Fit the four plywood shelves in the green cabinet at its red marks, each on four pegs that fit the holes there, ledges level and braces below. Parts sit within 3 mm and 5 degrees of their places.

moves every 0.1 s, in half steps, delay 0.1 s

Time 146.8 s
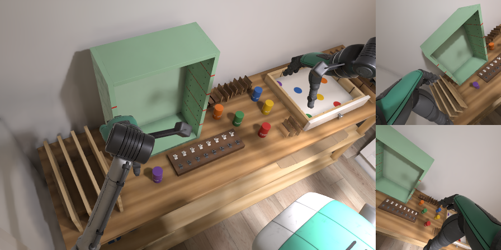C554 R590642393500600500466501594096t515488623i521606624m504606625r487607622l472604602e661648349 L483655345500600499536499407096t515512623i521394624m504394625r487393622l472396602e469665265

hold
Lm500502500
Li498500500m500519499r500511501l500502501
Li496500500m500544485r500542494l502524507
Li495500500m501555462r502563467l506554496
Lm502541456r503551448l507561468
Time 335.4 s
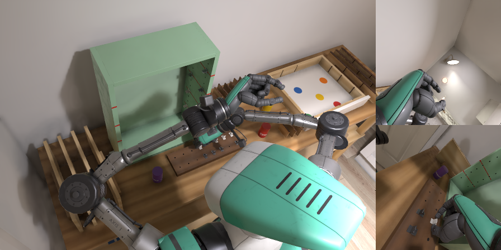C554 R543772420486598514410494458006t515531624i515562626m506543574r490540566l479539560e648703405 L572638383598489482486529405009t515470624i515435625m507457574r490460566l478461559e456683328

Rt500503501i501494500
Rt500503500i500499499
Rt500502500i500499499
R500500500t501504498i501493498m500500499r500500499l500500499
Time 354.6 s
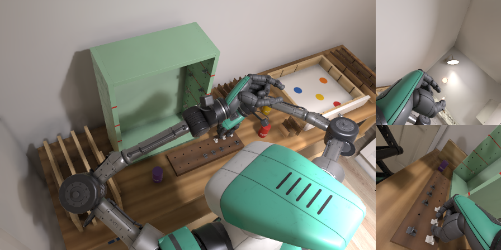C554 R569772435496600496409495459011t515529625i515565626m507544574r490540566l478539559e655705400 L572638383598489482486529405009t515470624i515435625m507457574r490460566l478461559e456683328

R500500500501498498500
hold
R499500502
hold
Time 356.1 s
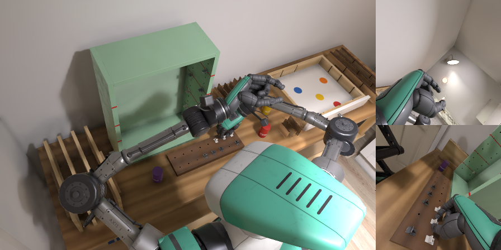C554 R569772435497600496409496458003t515534625i516559626m507544574r490540566l478539559e655705400 L572638383598489482486529405009t515470624i515435625m507457574r490460566l478461559e456683328

Rt501504498i501493497m500500498r500501498l501501498
Rm500500497r500500497
Rt501505498i501495497m500500497l501500497
Rt500505499m500500497r500500497l500500498
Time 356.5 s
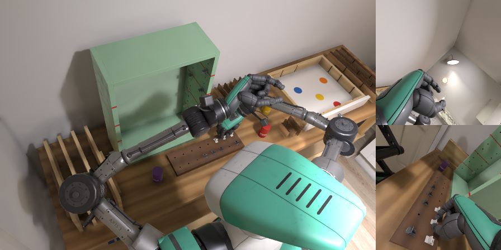C554 R569772435497600496409496458002t515534624i516558626m507544572r490540564l479540558e655705400 L572638383598489482486529405009t515470624i515435625m507457574r490460566l478461559e456683328

Rm500500497l500500498
hold
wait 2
R500496500
R500492500
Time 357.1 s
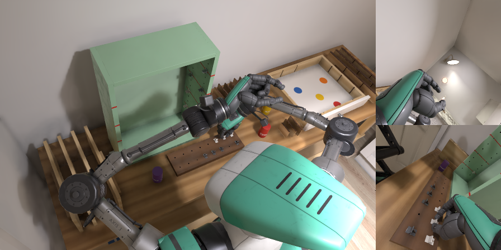C554 R569772435497600496409496458002t515534624i516558626m507544569r490540561l479540555e655705400 L572638383598489482486529405009t515470624i515435625m507457574r490460566l478461559e456683328

R501492498
R501494498
hold
hold
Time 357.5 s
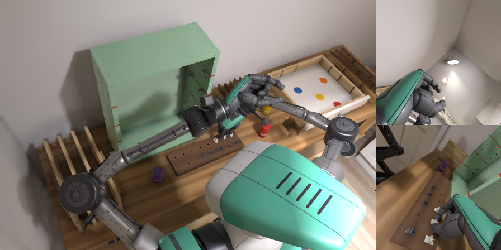C554 R569771435497600496409496458002t515534624i516558626m507544569r490540561l479540555e655704400 L572638383598489482486529405009t515470624i515435625m507457574r490460566l478461559e456683328

hold
R498488499
R498472499
R500448500e504482498
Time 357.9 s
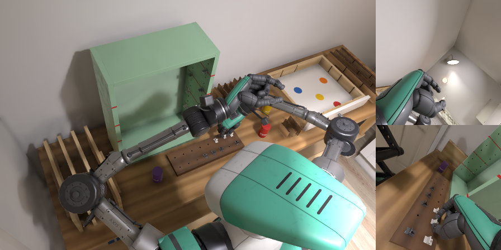C554 R569769435497600496409496458002t515534624i516558626m507544569r490540561l479540555e655704400 L572638383598489482486529405009t515470624i515435625m507457574r490460566l478461559e456683328

R501434496497502501500e509478494
R492438480490510501500
R482454462482520502500
R471468450476526503500
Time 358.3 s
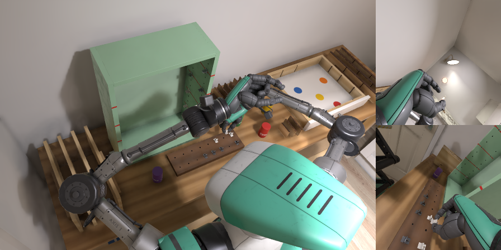C554 R567756432496600492407493463002t515534624i516558626m507544569r490540561l479540555e657701399 L572638383598489482486529405009t515470624i515435625m507457574r490460566l478461559e456683328

R465480444473528504500
R460488440472526503500
R455490437473526504500
R450494438473526504500
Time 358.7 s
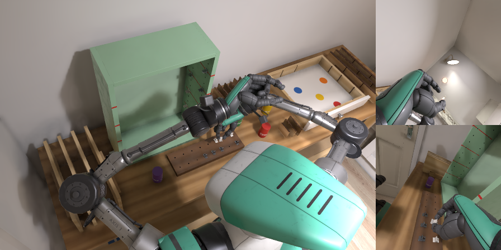C554 R559752419491596474402486484002t515534624i516558626m507544569r490540561l479540555e659701397 L572638383598489482486529405009t515470624i515435625m507457574r490460566l478461559e456683328

R448496444472526506500
R444498451472524506500e489500509
R440498460474524507500e484500513
R438498471473526508500e480504516
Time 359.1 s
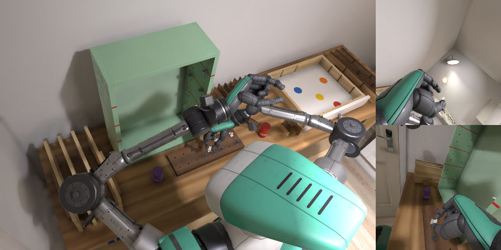C554 R547751406481589458402482506002t515534624i516558626m507544569r490540561l479540555e658701398 L572638383598489482486529405009t515470624i515435625m507457574r490460566l478461559e456683328

R436500477473526508500
R436502484473524508500
R435504490472524510500
R435504497473524511500
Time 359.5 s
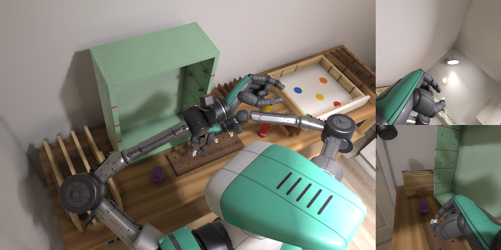C554 R532751401467577446406480529002t515534624i516558626m507544569r490540561l479540555e653703402 L572638383598489482486529405009t515470624i515435625m507457574r490460566l478461559e456683328

R435504500473522511500
R436504503473522511500t502505499r499501499
R435506505472524513500
R435508507472524513500
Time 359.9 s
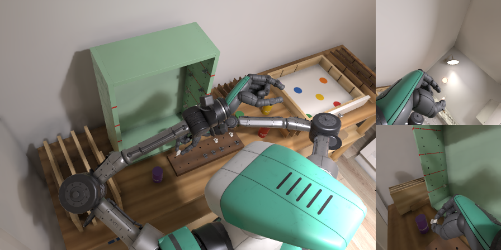C554 R517751401451562438414481548002t516534625i516558626m507544569r490541561l479540555e644708407 L572638383598489482486529405009t515470624i515435625m507457574r490460566l478461559e456683328

R436508510472522513500
R437508511474522514500e460558500
R439508512474522514500e461566493
R442508512474522514500e462566489
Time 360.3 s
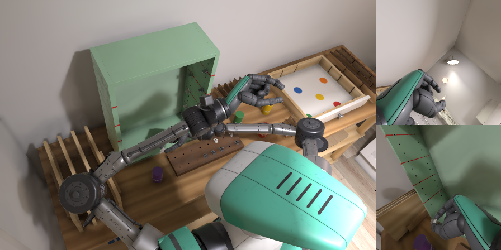C554 R503752403436543436426485565002t516534625i516558626m507544569r490541561l479540555e635718408 L572638383598489482486529405009t515470624i515435625m507457574r490460566l478461559e456683328

R445508511474522514500t500505499
R446506512473520516500
R448508514471520515500
R449508512471520515500
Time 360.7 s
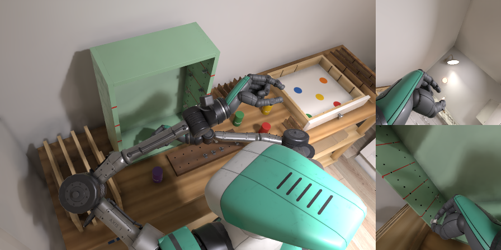C554 R490753406423522440437492578002t516534625i516558626m507544569r490541561l479540555e626732405 L572638383598489482486529405009t515470624i515435625m507457574r490460566l478461559e456683328

R451504509472518513500
R458506506473516511500
R461504501476514511500
R459504492483510508500
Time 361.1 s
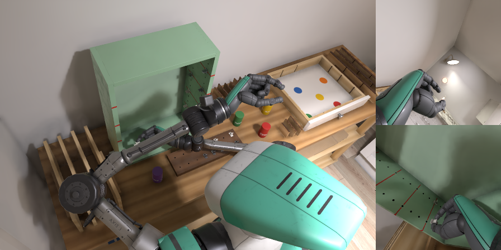C554 R479754408415503448448504585002t516534625i516558626m507544569r490541561l479540555e617744399 L572638383598489482486529405009t515470624i515435625m507457574r490460566l478461559e456683328

R459502485489506505500t499505498
R468502483496502502500
R479502488502500501500
R490500493
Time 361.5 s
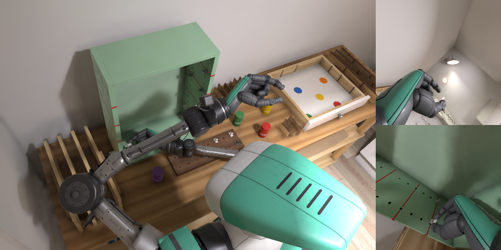C554 R472754406413497451451508587002t515534624i516558626m507544569r490541561l479540555e609749394 L572638383598489482486529405009t515470624i515435625m507457574r490460566l478461559e456683328

hold
hold
R498494496502500497500
R495494497503500495500
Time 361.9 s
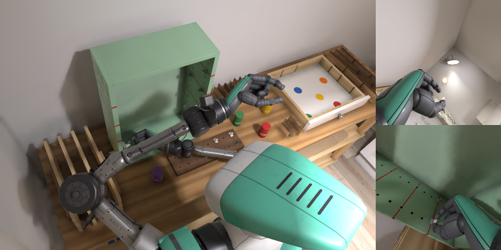C554 R471754405413498451451507587002t515534624i516558626m507544569r490541561l479540555e607750394 L572638383598489482486529405009t515470624i515435625m507457574r490460566l478461559e456683328

R494496498505500496500
R497500498
hold
R498500499
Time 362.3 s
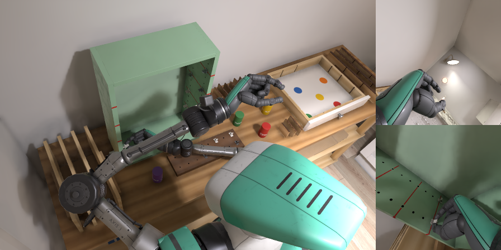C554 R470754405413501451451506587002t515534624i516558626m507544569r490541561l479540555e607746397 L572638383598489482486529405009t515470624i515435625m507457574r490460566l478461559e456683328

hold
R500498500
hold
R498500499498500499500
R496502499
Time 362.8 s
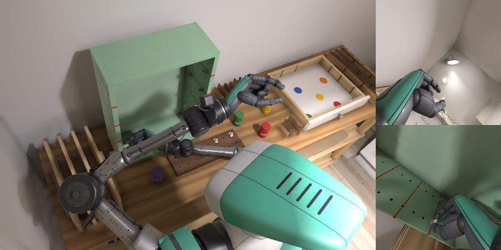C554 R470754405413501451451506587002t515534624i516558626m507544569r490541561l479540555e607746397 L572638383598489482486529405009t515470624i515435625m507457574r490460566l478461559e456683328

hold
R498500499
hold
R498500499
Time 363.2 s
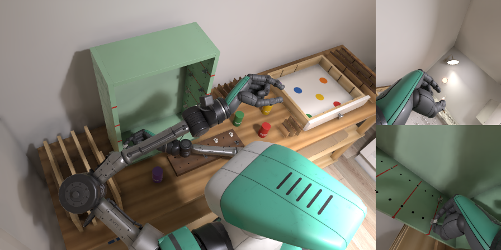C554 R469754404413501451451507587002t515534624i516558626m507544569r490541561l479540555e606746397 L572638383598489482486529405009t515470624i515435625m507457574r490460566l478461559e456683328

hold
hold
R500498500
hold
hold
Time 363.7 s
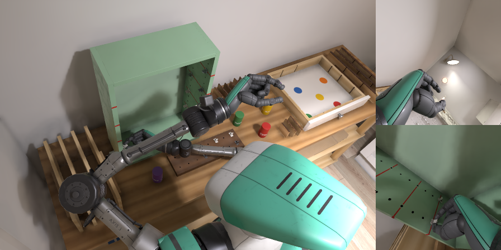C554 R469754404413501451451507587002t515534624i516558626m507544569r490541561l479540555e606746397 L572638383598489482486529405009t515470624i515435625m507457574r490460566l478461559e456683328

R498500499
hold
hold
Rt502505499i501496499
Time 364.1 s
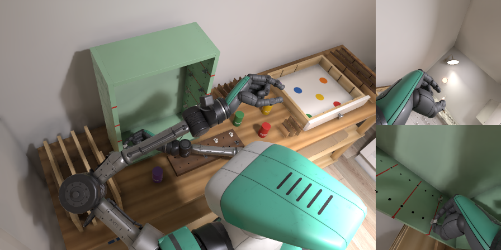C554 R468754404413501451451507587002t515534624i516558626m507544569r490541561l479540555e605746397 L572638383598489482486529405009t515470624i515435625m507457574r490460566l478461559e456683328

hold
hold
R498498496
R493498496499502502500
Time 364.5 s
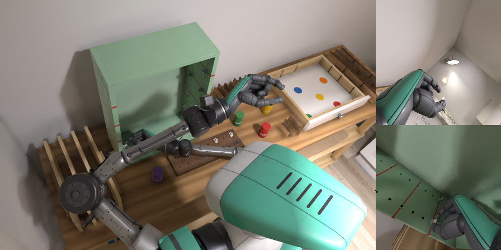C554 R468754404413501451451507587002t516534624i516558626m507544569r490541561l479540555e605746397 L572638383598489482486529405009t515470624i515435625m507457574r490460566l478461559e456683328

R492498494
R493500496
R495500497
hold
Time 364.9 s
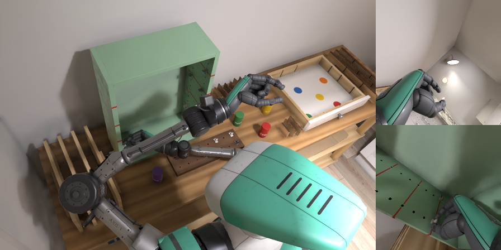C554 R467754404413500451452507587002t516534624i516558626m507544569r490541561l479540555e604747396 L572638383598489482486529405009t515470624i515435625m507457574r490460566l478461559e456683328

hold
hold
R498498496t499504499
hold
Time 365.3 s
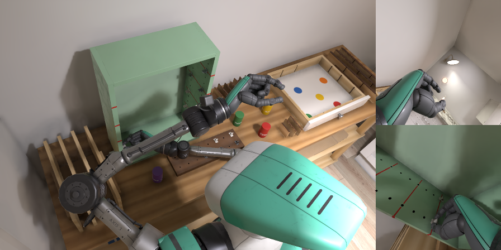C554 R467754403413500451452507587002t516535624i516558626m507544569r490541561l479540555e604747396 L572638383598489482486529405009t515470624i515435625m507457574r490460566l478461559e456683328

R497498498
hold
hold
hold
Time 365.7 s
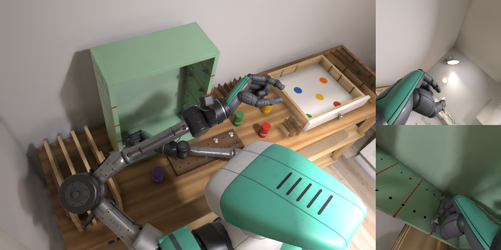C554 R466754403413500451451507587001t515535624i516558626m507544569r490541561l479540555e603747396 L572638383598489482486529405009t515470624i515435625m507457574r490460566l478461559e456683328

Rt501502499i500498499
Rt500501500i500499500
Rt500499500i500501500
Rt500499500i500502500
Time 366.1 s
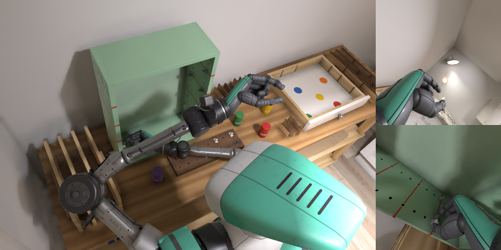C554 R466754403413500451451507587003t515533625i516558626m507544569r490541561l479540555e603747396 L572638383598489482486529405009t515470624i515435625m507457574r490460566l478461559e456683328

Rt500498500i500503500
Rt500497500i500503500
Rt500496500i499505500m500500502r500500502l500500502
Rt500498500r500499503
Rm500500502
